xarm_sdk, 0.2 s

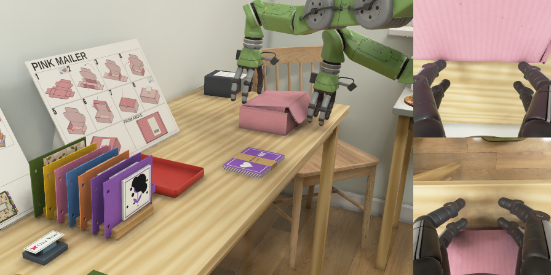R 394 -187 804, 12 1 -99, -1 100 0, 50, tips 19 -33 146, 18 33 146, -18 33 147, -18 -34 147. L 618 -124 864, 7 0 -100, -1 100 0, 111, tips 18 64 147, 18 -64 147, -18 -63 147, -18 63 146. Base. Camera 25 1335 1278, 42 -84 -34, -89 -46 2
right.set_servo_cartesian([394.1, -186.8, 804.5, 179.7, 7.0, -179.3])
right.set_gripper_position(337)
right.move_thumb(18.7, -33.0, 146.4)
right.move_index(18.4, 33.0, 146.5)
right.move_middle(-18.4, 33.0, 146.6)
right.move_ring(-18.4, -33.5, 146.9)
left.set_servo_cartesian([618.2, -123.9, 864.2, -179.7, 4.1, -179.3])
left.set_gripper_position(750)
left.move_thumb(18.2, 63.7, 146.8)
left.move_index(18.4, -63.6, 146.9)
left.move_middle(-18.4, -63.0, 147.0)
left.move_ring(-18.4, 63.2, 146.3)
base.move(0.0, 0.0, 0.0)

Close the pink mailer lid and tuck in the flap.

right.set_servo_cartesian([407.6, -186.9, 828.9, 179.7, 10.9, -179.3])
right.set_gripper_position(340)
right.move_thumb(18.7, -33.5, 146.3)
right.move_index(18.4, 33.3, 146.4)
right.move_middle(-18.4, 33.1, 146.5)
right.move_ring(-18.4, -33.6, 147.0)
left.set_servo_cartesian([614.4, -123.2, 852.6, -180.0, 3.9, -179.3])
left.set_gripper_position(652)
left.move_thumb(18.5, 60.1, 148.1)
left.move_index(18.4, -61.7, 148.1)
left.move_middle(-18.4, -63.3, 146.9)
left.move_ring(-18.4, 63.3, 146.2)
base.move(-0.2, -0.2, 0.0)
